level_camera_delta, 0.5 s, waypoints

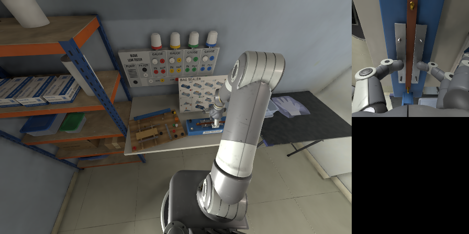R 281 761 544, 1 100 1, -10 -1 99, 29, tips 0 -27 157, 30 125 157, 0 25 160, -30 124 157. Base. Camera 1683, 0 79 61, 100 0 0

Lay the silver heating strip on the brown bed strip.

R500471499500500500501t500500500i500502499m500500500r500501500 B500500500
